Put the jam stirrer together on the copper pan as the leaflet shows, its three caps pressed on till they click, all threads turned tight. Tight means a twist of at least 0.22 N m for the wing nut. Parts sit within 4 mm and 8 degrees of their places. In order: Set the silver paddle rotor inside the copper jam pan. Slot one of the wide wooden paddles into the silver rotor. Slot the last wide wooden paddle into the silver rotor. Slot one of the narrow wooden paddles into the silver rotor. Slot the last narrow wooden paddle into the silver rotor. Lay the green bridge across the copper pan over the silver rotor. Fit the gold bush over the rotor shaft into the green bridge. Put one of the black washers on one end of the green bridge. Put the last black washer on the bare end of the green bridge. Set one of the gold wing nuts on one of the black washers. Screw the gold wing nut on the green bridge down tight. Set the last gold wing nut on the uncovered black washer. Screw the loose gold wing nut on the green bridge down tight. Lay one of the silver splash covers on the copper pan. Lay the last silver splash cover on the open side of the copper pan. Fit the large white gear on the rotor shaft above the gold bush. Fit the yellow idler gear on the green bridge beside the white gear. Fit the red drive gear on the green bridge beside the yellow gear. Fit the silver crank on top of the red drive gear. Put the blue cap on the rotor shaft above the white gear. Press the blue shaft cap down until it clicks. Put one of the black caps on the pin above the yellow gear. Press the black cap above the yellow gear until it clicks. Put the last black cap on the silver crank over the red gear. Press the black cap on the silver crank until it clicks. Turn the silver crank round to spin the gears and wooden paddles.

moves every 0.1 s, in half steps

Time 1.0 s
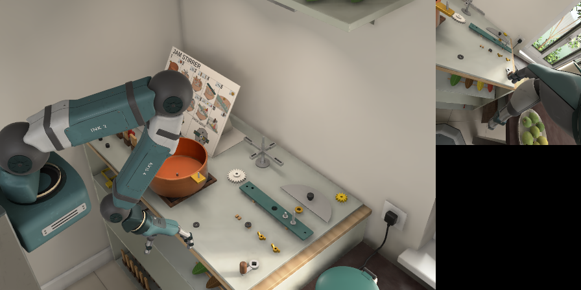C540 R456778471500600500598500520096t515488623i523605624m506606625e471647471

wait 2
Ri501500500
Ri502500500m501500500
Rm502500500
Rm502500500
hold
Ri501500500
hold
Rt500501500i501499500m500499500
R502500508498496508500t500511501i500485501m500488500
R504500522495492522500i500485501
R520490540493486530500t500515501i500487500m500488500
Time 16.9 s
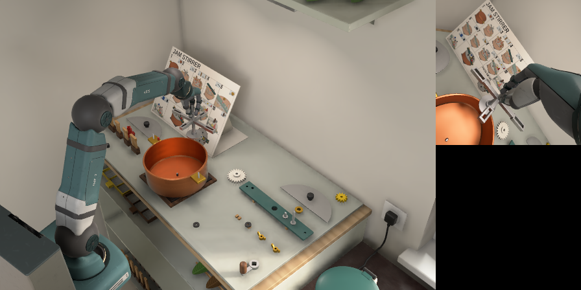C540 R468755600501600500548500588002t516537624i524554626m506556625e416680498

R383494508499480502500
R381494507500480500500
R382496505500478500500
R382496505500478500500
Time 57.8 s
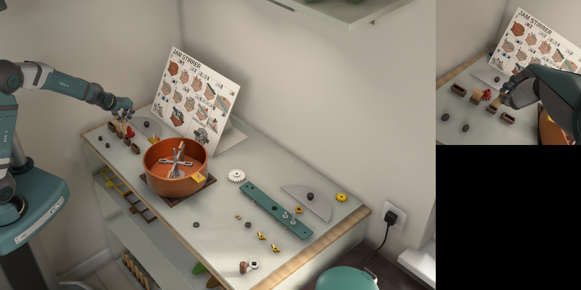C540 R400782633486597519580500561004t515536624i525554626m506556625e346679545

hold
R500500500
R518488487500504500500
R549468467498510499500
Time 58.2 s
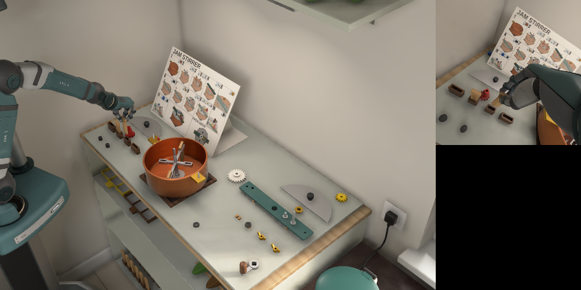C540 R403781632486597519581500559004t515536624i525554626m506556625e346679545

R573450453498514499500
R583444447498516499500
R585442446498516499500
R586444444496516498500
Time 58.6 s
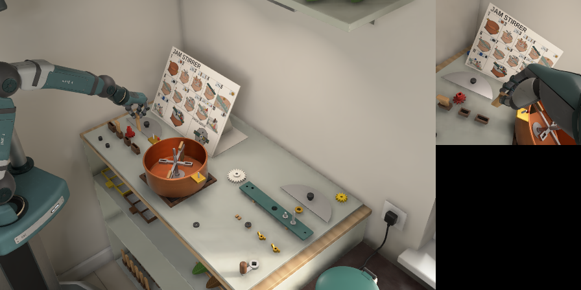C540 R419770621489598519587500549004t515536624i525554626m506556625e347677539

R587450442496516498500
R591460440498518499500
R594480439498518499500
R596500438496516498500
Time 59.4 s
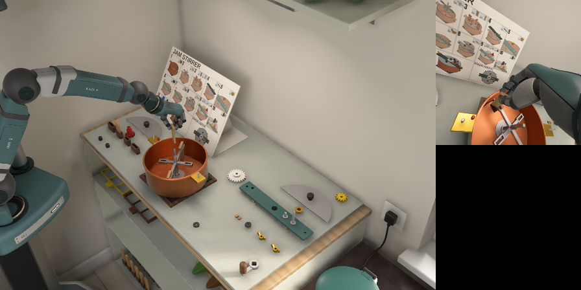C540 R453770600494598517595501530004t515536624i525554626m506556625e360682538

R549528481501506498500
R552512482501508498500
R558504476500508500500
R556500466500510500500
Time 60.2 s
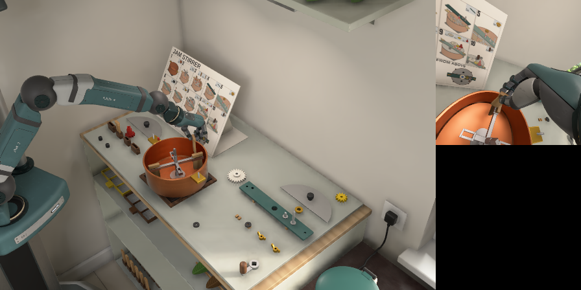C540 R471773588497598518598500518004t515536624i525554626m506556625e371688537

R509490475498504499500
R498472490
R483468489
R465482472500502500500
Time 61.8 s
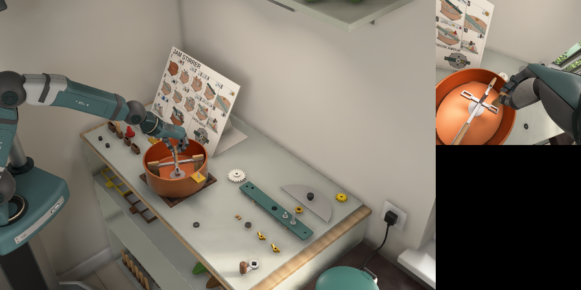C540 R456771570498598517599500512004t515536624i524554626m506556625e356678527

R497524485
R499518493
R499516497
R501514498
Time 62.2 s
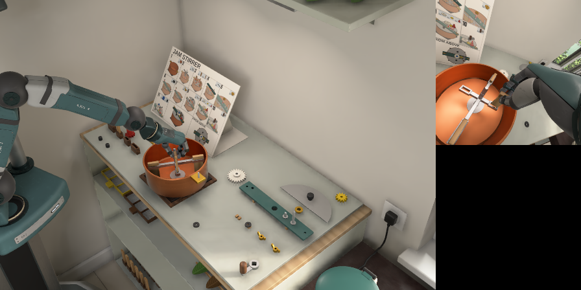C540 R456775568498599517599500512004t515536624i524554626m506556625e357678527

hold
R500502500
hold
hold
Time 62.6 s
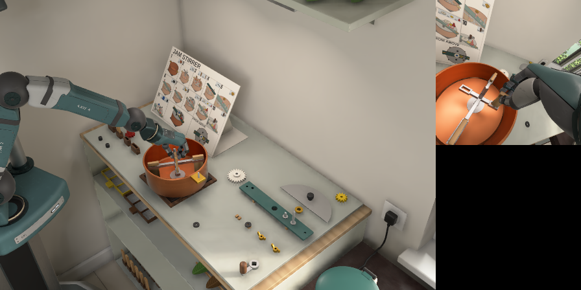C540 R456775568498599517599500512004t515536624i524554626m506556625e358679527

R500536500
R501570498
R501578498
R501556498
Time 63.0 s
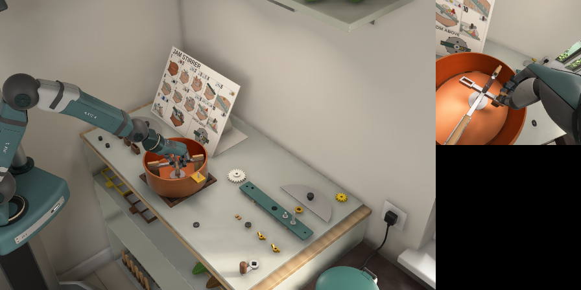C540 R456787568498599517599500512004t515536624i524554626m506556625e363681529

R496528498
hold
hold
R501500498
Rt502516495i497490497m500493497
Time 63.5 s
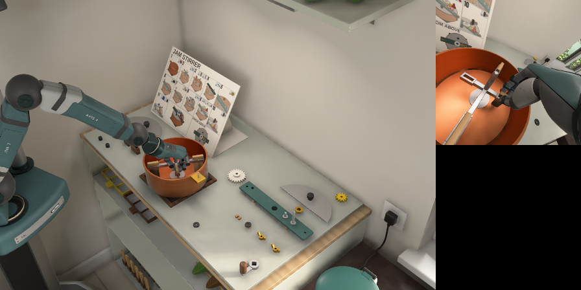C540 R456789568498599517599500512004t516536624i524554626m506556625e364682530

Rt501505499i499497499m500498499
R500500500t500499500i500501500m500501500
Rt500497500i500503500m499503500
Rt500495500i500505500m500505500
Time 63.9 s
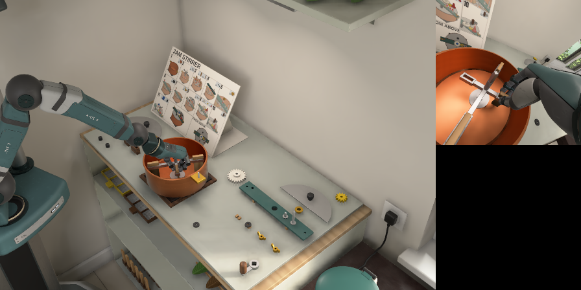C540 R456790568498599517599500512008t515533625i524556626m506557625e365682530

Rt500491499i500512499m500510500
Rt500494499i500510499m500508500
Rt500498500i500506500m500505500
Ri500501500m500501500
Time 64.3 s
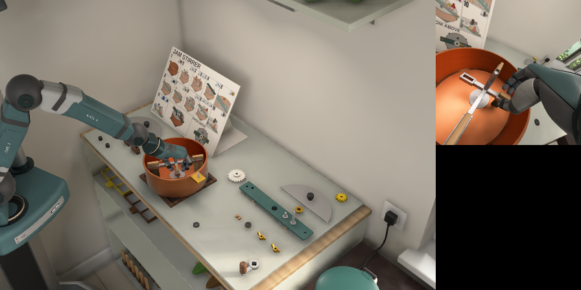C540 R456790568498599517599500512024t515527624i524566625m506566625e365682530

hold
R499492502
R491456509
R483418520502496501500
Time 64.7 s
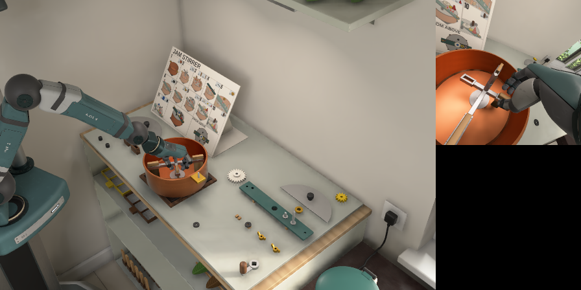C540 R456787569498599517599500512023t516528625i524566625m506566625e363681529

R463408539502492501500
R449426557502488501500
R436462574504486502500
R427490586506484501500
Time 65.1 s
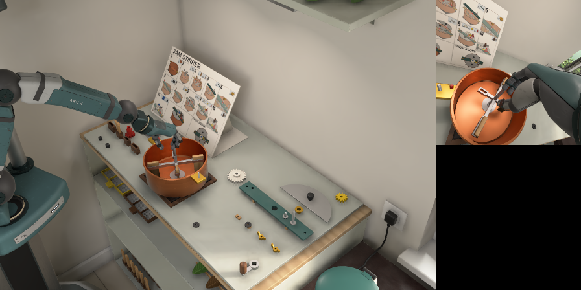C540 R446772579497598518598500519023t516528625i524566625m506566625e351676528

R423508590506482501500
R422516592505482503500
R422516592505482503500
R422518592505480503500
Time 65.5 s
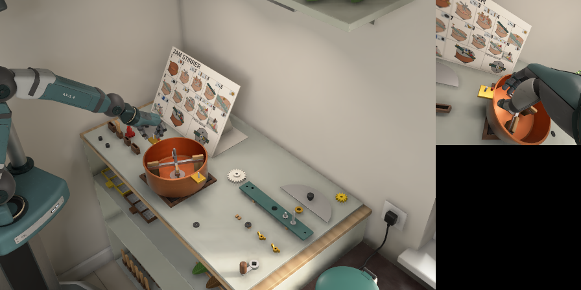C540 R431774597493598521595500531023t516528625i524566625m506566625e347676531

R422520592506480501500
R422524592505480503500
R423526590505482503500
R423528590505482503500
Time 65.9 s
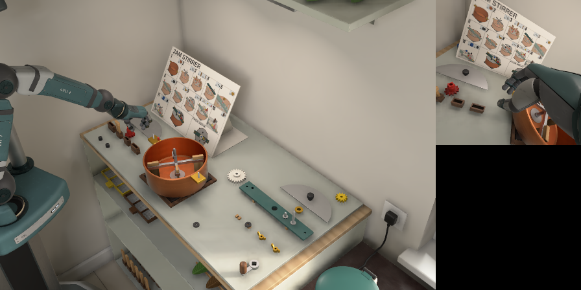C540 R418778612490597522591500542023t516528625i524566625m506566625e346677537

R423528590505482503500
R421528589505482503500
R420528591505482503500
R426526583503484504500
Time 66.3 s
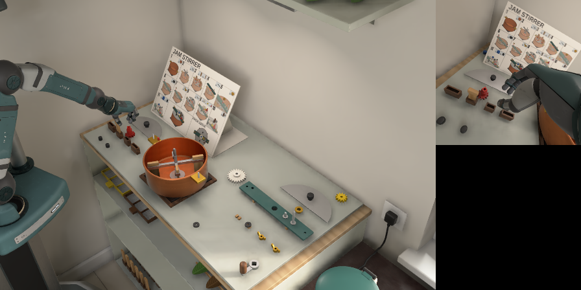C540 R400784632484596524584500555023t516528625i524566625m506566625e346679546

R452516556503490504500
R479506523502496501500
hold
hold
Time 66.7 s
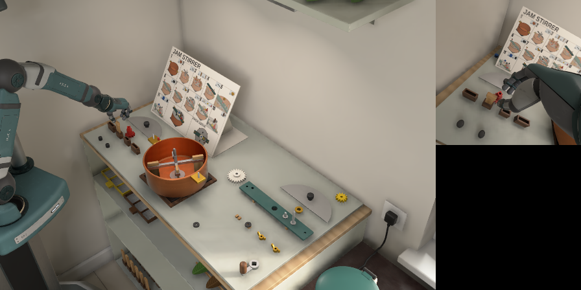C540 R394786639482595524581500559023t516528625i524566625m506566625e346681550

R497500501
hold
hold
R499500502
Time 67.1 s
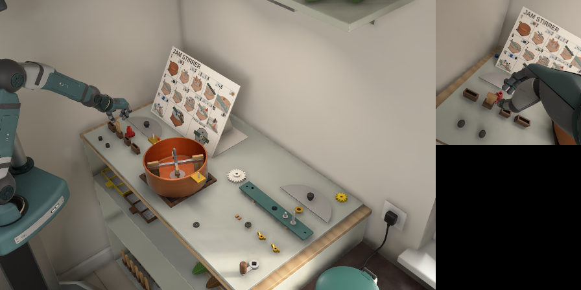C540 R394786639482595524581500559023t516528625i524566625m506566625e346681550

R499500502
hold
hold
R487516520500494500500t500498500i500502500m500502500
R478532538498490499500
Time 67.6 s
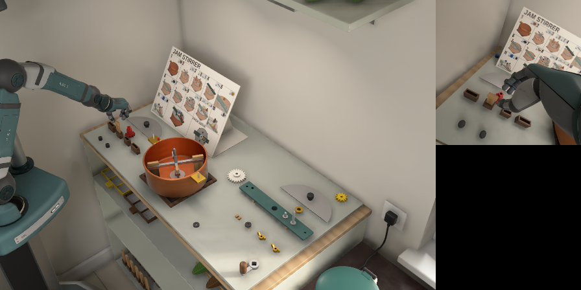C540 R393787641482595524580500560023t516528625i524566625m506566625e346682551

R480544533498492499500
R491540513
R497526501
hold
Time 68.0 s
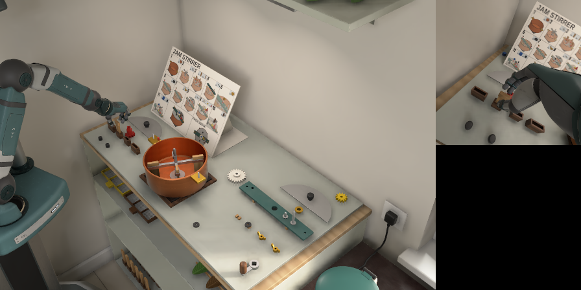C540 R391795645481596523578500563027t515526625i524568625m506568625e348685557

hold
hold
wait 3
R501500498
hold
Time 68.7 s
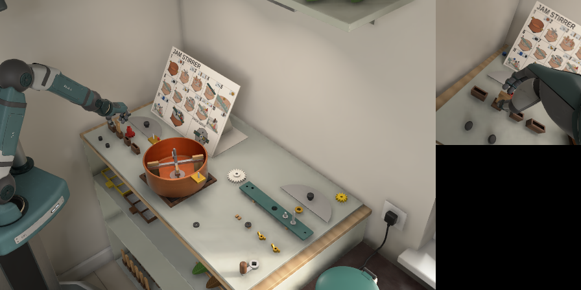C540 R391795645482596523578500563027t515526625i524568625m506568625e348685557

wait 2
Rt500507500i500495500m500495500
hold
Ri500495500m500495500
Rt500506500i500494500m500495500
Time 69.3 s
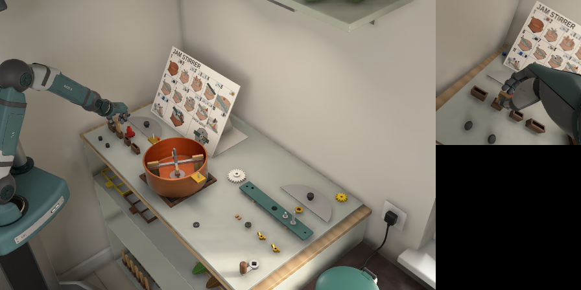C540 R391795645482596523578500563016t515532625i524563625m506563625e348685557

Rt500505500i500495500m500495500
Rt500506500i500494500m500495500
Rt500506500i499494500m500495500
Rt500502500i499497500m500499500
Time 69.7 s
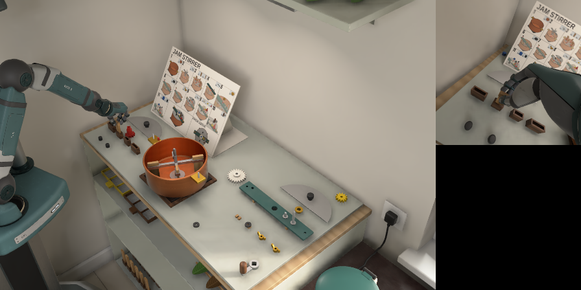C540 R391795645482596523578500563008t515536625i524558626m506559626e348685557

Rt500509497i499496498m500497498
R500500500t501517493i498494497m499494496
Rt502522491i498491496m499491495
Rt502520492
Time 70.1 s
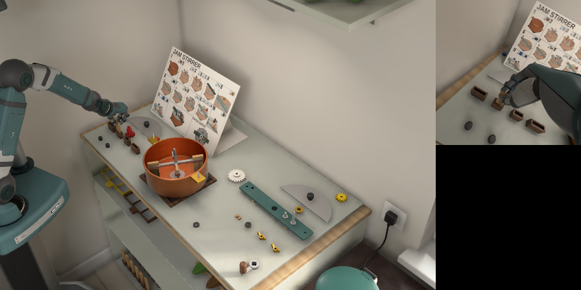C540 R391795645482596523578500563005t515538624i524558626m506558625e348685557

R500486500i498489496m500490496
R500462500
R500442500
R499436497
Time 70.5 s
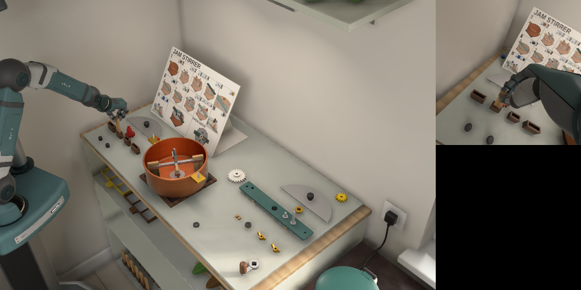C540 R391789645482596523578500563004t515538624i524557626m507558625e346683554

R498448499
R500472500
hold
hold
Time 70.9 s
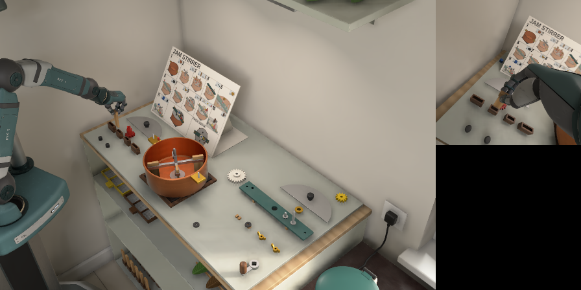C540 R391782645482596523578500563004t515538624i524557626m507558625e344681550

hold
R520488463500506500500
R542478425501514498500
R553470404501520498500
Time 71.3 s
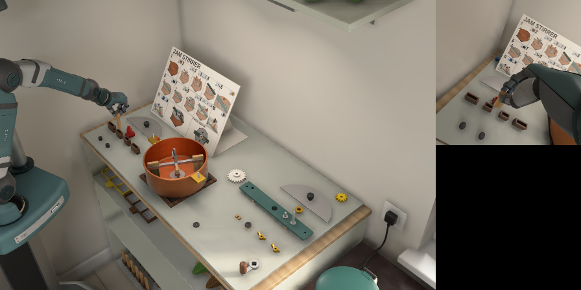C540 R395780638483596524581500559004t515538624i524557626m507558625e344679546

R553472404500520500500
R554472406500520500500
R558472404501522498500
R557472401501522498500
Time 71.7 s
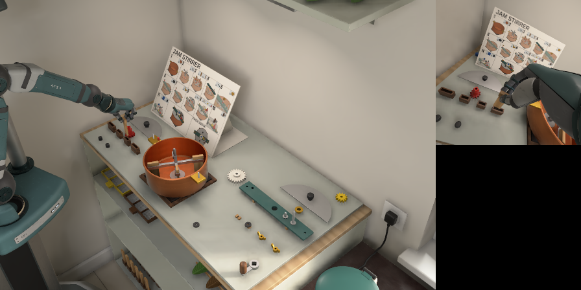C540 R405774619488595527589498546004t515538624i524557626m507558625e341675534

R557472401498522499500
R558472404498524499500
R559472402500524500500
R557474401500524500500
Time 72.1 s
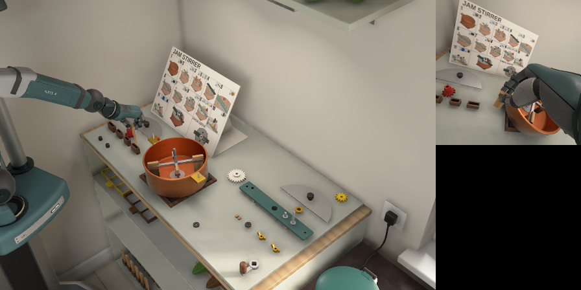C540 R415769603492595529594498533004t515538624i524557626m507558625e337672526

R557476401499524497500
R558484399499526497500
R559494398498526499500
R559502398498526499500
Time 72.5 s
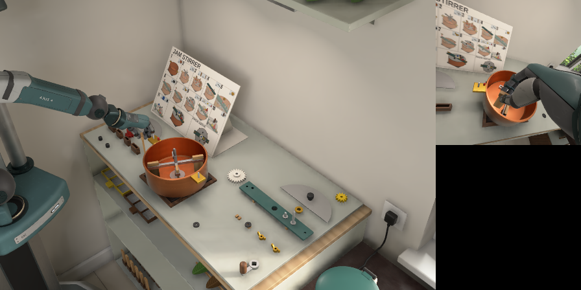C540 R428765581499595530599497514004t515538624i524557626m507558625e334672521

R557510406499524497500
R536532440501516498500
R514548482500504500500
R501540516498496499500
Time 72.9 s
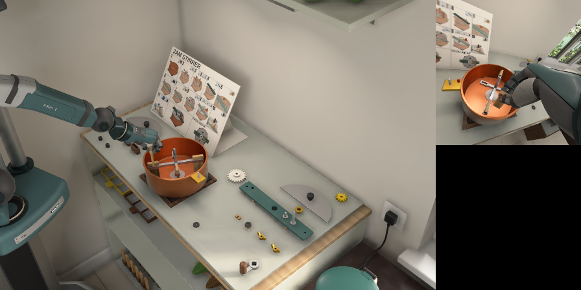C540 R435770570502595530600496503004t515538624i524557626m507558625e338672521

R498514526498494499500
R499484515
R504468505
R521474516500498500500
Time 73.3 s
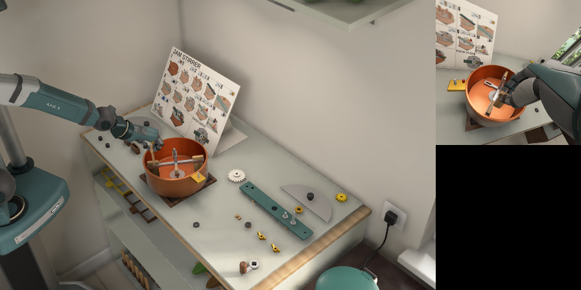C540 R435769573502595530600496506004t515538624i524557626m507558625e339672522

R535492537500496500500
R544502550500494500500
R544504550500494500500
R542502549
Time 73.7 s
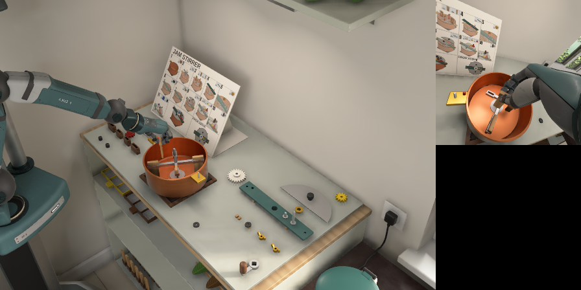C540 R443769581500596529599497510004t515538624i524557626m507558625e347675527

R542502549500496500500t503519492m498489495
R544502550500496500500
R540502548501496498500
R525502529m500491495
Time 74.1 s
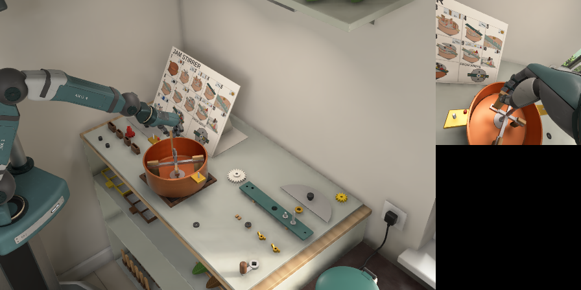C540 R452769591499596530599497513004t515538624i523557626m505557625e356679532

R510500512
hold
hold
R493512492502500496500
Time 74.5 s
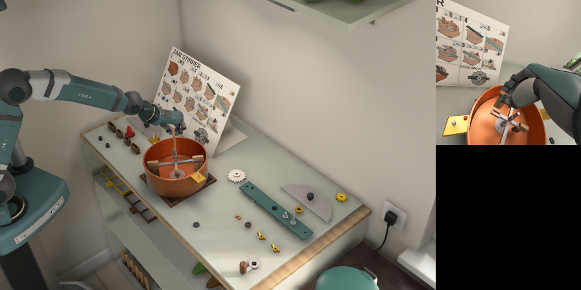C540 R453769593500595530599496513004t516538624i523557626m506557625e357679533

R488522484
R489524487502500496500
R497518494501500498500
R501516498
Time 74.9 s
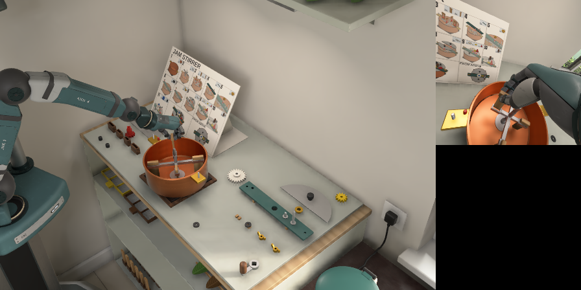C540 R451773591502595531599494513004t516538624i523557626m506557625e356679533

R501514498
hold
R498504499
hold
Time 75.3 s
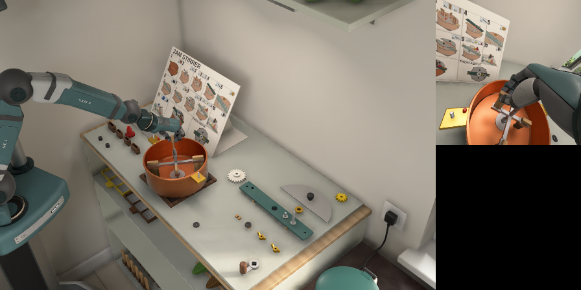C540 R451775591502595531599494513004t516538624i523557626m506557625e357680533

hold
R501534498
R501568498
R501576498
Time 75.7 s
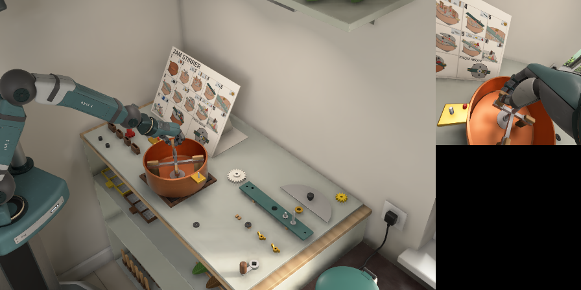C540 R451782591502595531599494513004t516538624i523557626m506557625e360681535

R501556498
R499530497
R499512497500500500500t501519493m499491497
hold
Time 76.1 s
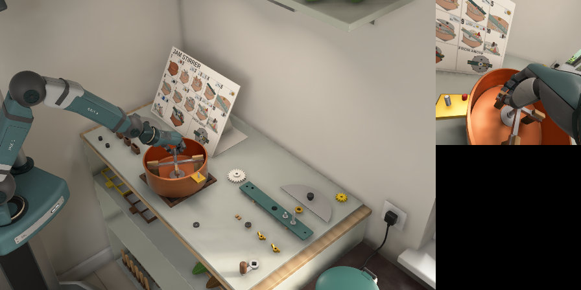C540 R451789591502595531599494513004t516538624i523557625m506557624e364684537

hold
Rt501515495i499492497m500494497
R500502500t500505498i500498499m500498499
Rt500499500i500501500m500501500
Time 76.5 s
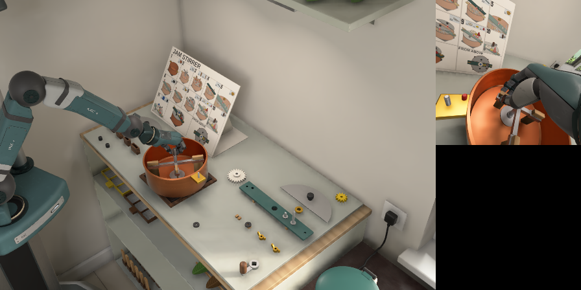C540 R451789590502595531599494513005t515537625i524557625m506557625e364684537

Rt500497500i500504500m500504500
Rt500496500i500506500m500506500
Rt500491500i500509500m500509500
Rt500493500i500506500m500506500
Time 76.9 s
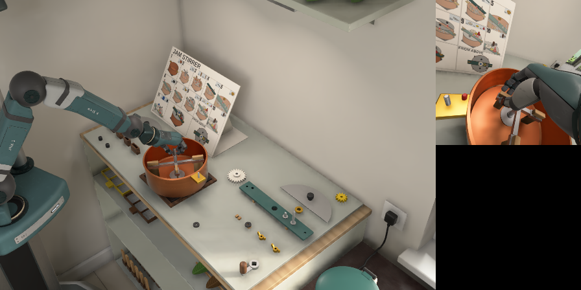C540 R452790591502595531599494513016t515532625i524563625m506563625e364684537

Ri500503500
Rt500499500
hold
R500494500
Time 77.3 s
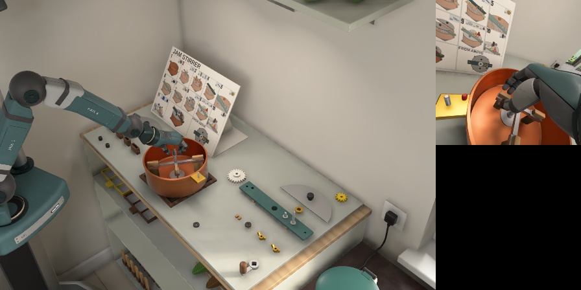C540 R452790591502595531599494513023t515528625i524566625m506566625e364684537

R500474500494494499500
R500454500488488498500
R499458502482480495500
R500478504480476496500
